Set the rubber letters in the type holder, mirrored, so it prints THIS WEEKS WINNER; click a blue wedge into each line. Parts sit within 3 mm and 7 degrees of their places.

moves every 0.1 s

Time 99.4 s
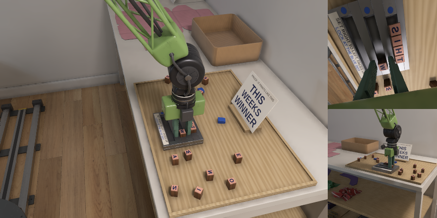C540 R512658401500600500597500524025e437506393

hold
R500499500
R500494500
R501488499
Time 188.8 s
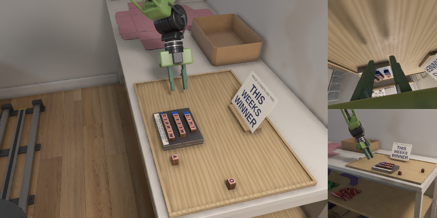C540 R512653452512585449598499522034e431519446

R511503570530502506500
R511503569529501506500
R510504562526501505500
R508508547520501504500
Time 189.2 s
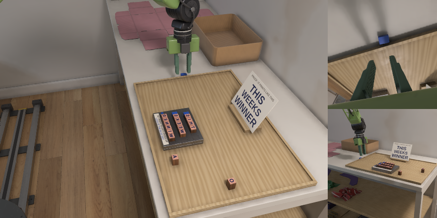C540 R516654481503599487598500519034e433522446

R505512530514501503500
R502511514
R500508504
R500505501501500500500
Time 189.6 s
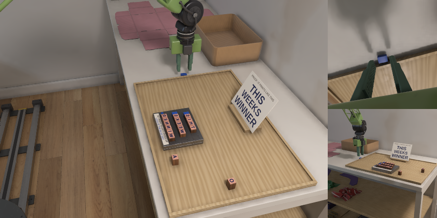C540 R518658489500600499598500518034e436526447

hold
hold
hold
R500509500
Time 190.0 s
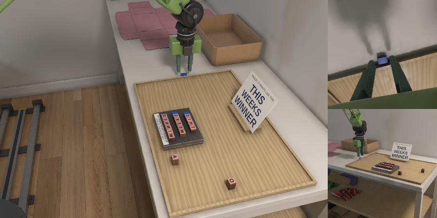C540 R518659490500600500598500518034e436526447

R499516499
R500517500
R500510500501500500485
R500504500
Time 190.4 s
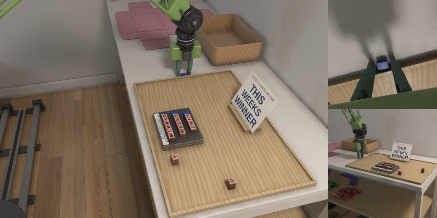C540 R517664490500600500598500518031e438529448

R500502500500500500500
hold
R500499500
R500494500500500500494
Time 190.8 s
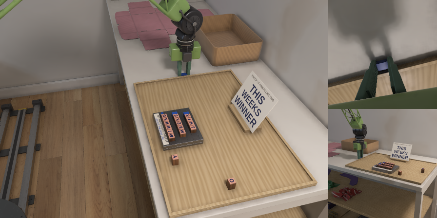C540 R517665489500600500598500518023e438529448

R500487499500501500500
R501483495500504500500
R502483488500508500500
R505490473500519500500
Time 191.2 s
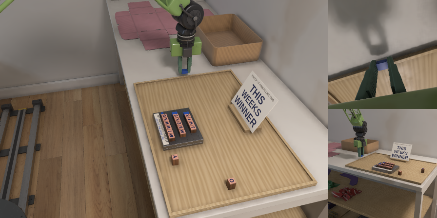C540 R518659487500600500599500512023e436525445

R508496458500531500500
R511500445500540501500
R511501438500545501500
R511506440500544500500
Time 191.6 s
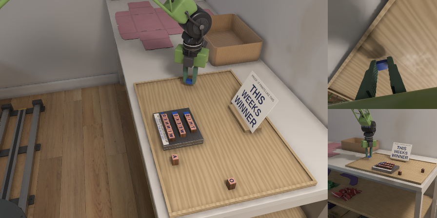C540 R522658465499600501590501457023e439521432

R509511448499538500500
R507512465499526500500
R504510481500514500500
R501505493
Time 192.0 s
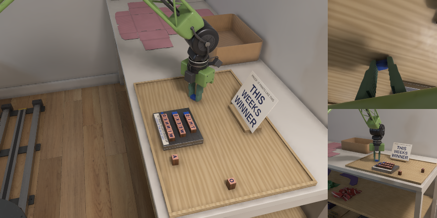C540 R526662449500600501566501425023e443522423

R500503498499501500500
hold
R500500501500500500500
hold
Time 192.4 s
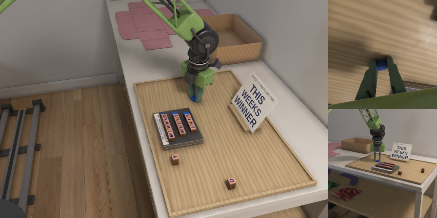C540 R526663448500600500565500424023e443523423

R500500501500500500510
hold
hold
hold
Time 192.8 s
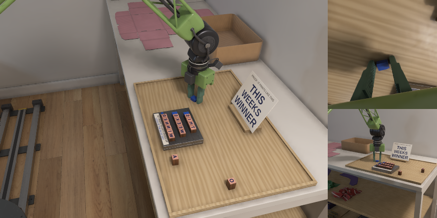C540 R526663449500600500565500424033e443523423

hold
R500494500499497499500
R500487499498493498500
R499480499494484496500
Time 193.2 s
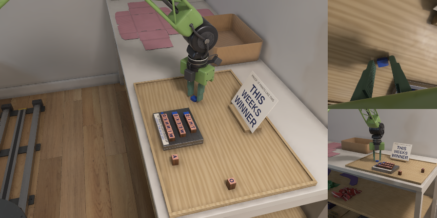C540 R526659448502600498571497429033e442521423

R500480499490475495500
R499485500485466494500
R499493499481459494494
R500497500478457496500
